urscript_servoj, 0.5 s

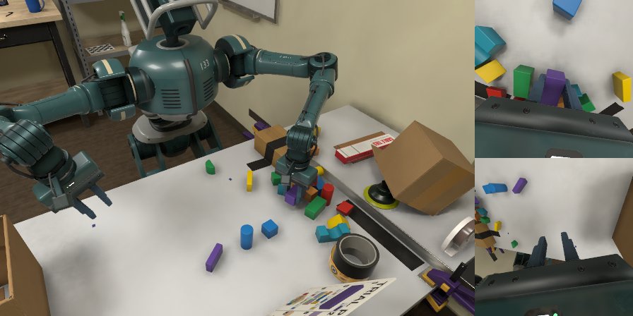R joints 108 66 -89 85 115 -104 15, 448 -362 238, -5 31 -95, 16 -94 -31, 29. L joints 99 30 -109 89 98 -76 -16, 504 143 53, 0 2 -100, -95 -30 -1, 33. Torso joints 260. Base. Camera 999 -353 744, -67 41 -63, 52 85 0
servoj([1.8905, 1.1584, -1.5551, 1.4901, 2.0009, -1.8179, 0.2675]) # right
rq_move(187) # right
servoj([1.7334, 0.5307, -1.9102, 1.5534, 1.7052, -1.3348, -0.2833]) # left
rq_move(178) # left
set_torso([0.260])
set_base([0.000, 0.000, 0.0000])

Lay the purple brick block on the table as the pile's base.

servoj([1.8901, 1.1590, -1.5553, 1.4910, 2.0007, -1.8171, 0.2675]) # right
servoj([1.8198, 0.3670, -1.8361, 1.6199, 1.7912, -1.3979, -0.1977]) # left
rq_move(255) # left
